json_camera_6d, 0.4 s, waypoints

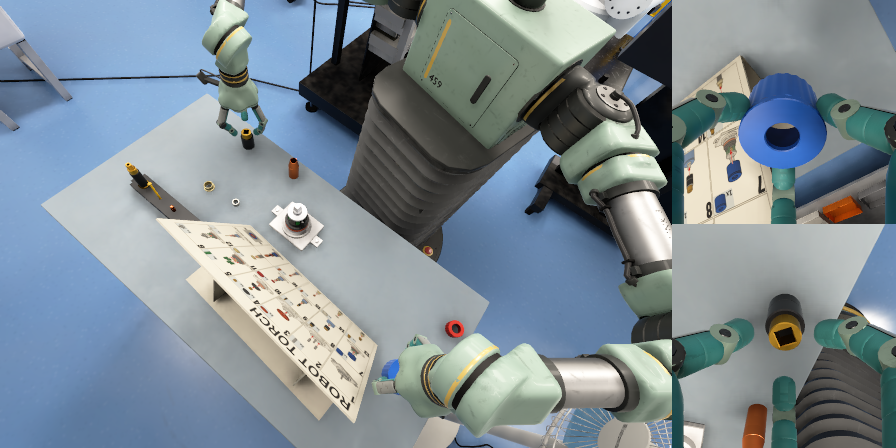R -240 -258 823, -12 42 90, 77 -54 35, 47, tips 0 -31 146, 27 16 146, -28 16 147. L 117 261 532, -12 42 90, 67 70 -24, 52, tips 0 33 146, 29 -17 146, -30 -18 146. Base. Camera 744, 12 -42 -90
{"right": {"position": [-0.240, -0.258, 0.823], "rotation": [-0.632, -0.732, 0.253, 0.765, -0.540, 0.351], "gripper": 0.047, "thumb": [0.000, -0.031, 0.146], "index": [0.027, 0.016, 0.146], "middle": [-0.028, 0.016, 0.147]}, "left": {"position": [0.117, 0.261, 0.532], "rotation": [0.730, -0.576, 0.367, 0.672, 0.702, -0.235], "gripper": 0.052, "thumb": [0.000, 0.033, 0.146], "index": [0.029, -0.017, 0.146], "middle": [-0.030, -0.018, 0.146]}, "base": [0.000, 0.000, 0.000]}

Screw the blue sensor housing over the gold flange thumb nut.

{"right": {"position": [-0.240, -0.258, 0.823], "rotation": [-0.632, -0.732, 0.253, 0.765, -0.540, 0.351], "gripper": 0.047, "thumb": [0.000, -0.031, 0.146], "index": [0.027, 0.016, 0.146], "middle": [-0.027, 0.016, 0.147]}, "left": {"position": [0.060, 0.106, 0.578], "rotation": [0.690, -0.620, 0.375, 0.714, 0.667, -0.212], "gripper": 0.037, "thumb": [0.000, 0.017, 0.141], "index": [0.011, -0.006, 0.139], "middle": [-0.012, -0.005, 0.139]}, "base": [0.000, 0.000, 0.000]}
